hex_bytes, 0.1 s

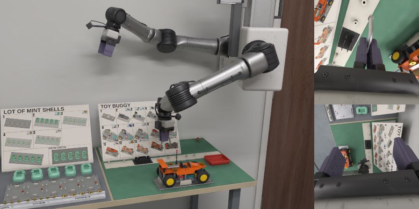R -236 163 1558, -29 95 -12, -37 0 93, 94. L 46 586 1579, -1 100 0, 55 0 -83, 6. Base. Camera 1496, 1 25 97, 100 -2 0

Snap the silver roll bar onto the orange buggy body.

8008008008008008000007B38E57467EE8006A8FEB800800800
